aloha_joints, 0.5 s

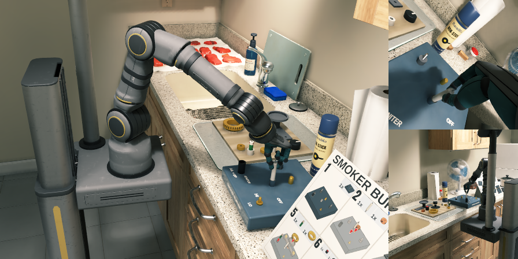R joints 46 9 6 111 39 37 -67, 441 -218 1028, 1 0 -100, 100 0 1, 1, tips 13 29 104, 13 47 106, 6 38 53. Torso joints 565. Base. Camera 7 -1032 1611, 21 86 -47, 97 -22 4
[0.796, 0.153, 0.104, 1.939, 0.683, 0.638, -1.177, 0.01, 0.013, 0.029, 0.104, 0.013, 0.047, 0.106, 0.006, 0.038, 0.053, 0.565, 0.000, 0.000, 0.000]

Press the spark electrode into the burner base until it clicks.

[0.793, 0.144, 0.099, 1.928, 0.662, 0.659, -1.152, 0.00, 0.014, 0.043, 0.100, 0.016, 0.031, 0.100, 0.006, 0.038, 0.053, 0.565, 0.000, 0.000, 0.000]
